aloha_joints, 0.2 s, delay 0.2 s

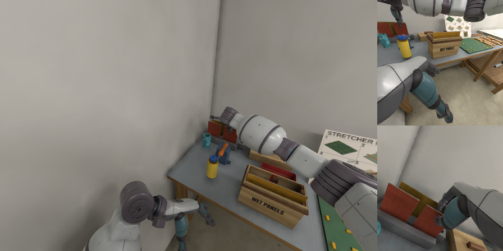R joints 84 29 -67 74 14 -76 75, 975 -229 162, 30 -17 -94, 81 -48 34, 15, tips 21 40 153, 30 76 154, 6 76 154. L joints 17 14 -15 139 52 -99 19, 375 -11 97, -40 -41 -82, -78 62 7, 119, tips 21 14 152, 30 -130 154, 6 -130 154. Torso joints 526. Base. Camera 170 6 646, 86 6 -51, 7 -100 0
[0.291, 0.239, -0.254, 2.422, 0.911, -1.726, 0.333, 1.00, 0.021, 0.014, 0.152, 0.030, -0.130, 0.154, 0.006, -0.130, 0.154, 1.459, 0.501, -1.172, 1.285, 0.239, -1.334, 1.309, 0.13, 0.021, 0.040, 0.153, 0.030, 0.076, 0.154, 0.006, 0.076, 0.154, 0.526, 0.000, 0.000, 0.000]

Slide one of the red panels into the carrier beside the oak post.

[0.293, 0.239, -0.254, 2.423, 0.912, -1.727, 0.334, 1.00, 0.021, 0.013, 0.152, 0.030, -0.130, 0.154, 0.006, -0.130, 0.154, 1.463, 0.503, -1.188, 1.283, 0.242, -1.326, 1.323, 0.13, 0.021, 0.040, 0.153, 0.030, 0.076, 0.155, 0.006, 0.076, 0.154, 0.526, 0.000, 0.000, 0.000]
